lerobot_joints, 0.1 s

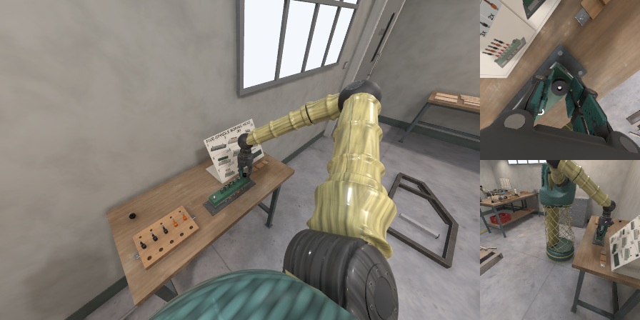R joints 134 66 16 108 -82 -55 -90, 615 -540 916, -1 0 -100, -89 -46 0, 34. Torso joints 749. Base. Camera 115 -57 1608, 57 -51 -64, -66 -75 0
{"j1.pos": 133.8, "j2.pos": 66.1, "j3.pos": 15.7, "j4.pos": 107.6, "j5.pos": -81.8, "j6.pos": -54.6, "j7.pos": -89.9, "grip.pos": 31, "t1.pos": 749.5, "forward.pos": 0.0, "left.pos": 0.0, "turn_left.pos": 0.0}

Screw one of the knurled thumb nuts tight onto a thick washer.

{"j1.pos": 133.3, "j2.pos": 67.0, "j3.pos": 16.8, "j4.pos": 107.6, "j5.pos": -82.3, "j6.pos": -55.2, "j7.pos": -115.5, "grip.pos": 31, "t1.pos": 749.1, "forward.pos": 0.0, "left.pos": 0.0, "turn_left.pos": 0.0}
